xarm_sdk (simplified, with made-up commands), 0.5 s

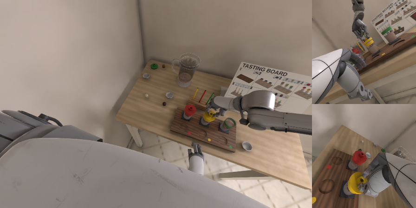R 511 -151 131, 0 0 -100, 33 94 0, 6, tips 16 35 133, 17 66 135, 7 48 67, -11 46 60. L 302 -125 22, 56 14 -82, -80 -19 -57, 69, tips 12 -8 134, 26 -93 135, 7 -93 136, -11 -43 71. Base. Head 21 58. Camera 118 22 727, 49 19 -85, 35 -94 0
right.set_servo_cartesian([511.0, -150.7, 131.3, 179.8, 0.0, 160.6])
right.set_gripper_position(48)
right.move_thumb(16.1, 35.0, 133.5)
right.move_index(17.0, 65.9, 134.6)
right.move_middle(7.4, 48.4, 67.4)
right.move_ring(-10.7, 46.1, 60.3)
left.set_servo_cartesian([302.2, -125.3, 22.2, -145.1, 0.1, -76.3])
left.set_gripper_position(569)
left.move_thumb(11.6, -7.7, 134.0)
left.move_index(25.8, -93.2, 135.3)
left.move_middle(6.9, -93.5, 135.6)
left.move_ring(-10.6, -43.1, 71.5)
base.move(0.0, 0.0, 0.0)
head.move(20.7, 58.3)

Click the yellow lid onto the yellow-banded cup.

right.set_servo_cartesian([510.9, -150.8, 136.1, 179.8, 0.0, 160.6])
right.set_gripper_position(64)
right.move_thumb(16.0, 34.5, 133.1)
right.move_index(16.7, 67.4, 134.4)
right.move_middle(7.3, 48.4, 67.9)
right.move_ring(-10.7, 45.7, 60.5)
left.set_servo_cartesian([302.4, -125.3, 22.1, -145.1, 0.0, -76.3])
left.move_thumb(11.7, -7.7, 134.0)
left.move_index(25.8, -93.3, 135.3)
left.move_middle(6.9, -93.6, 135.6)
left.move_ring(-10.7, -44.0, 70.8)
base.move(0.1, 0.0, 0.0)
head.move(20.6, 58.1)
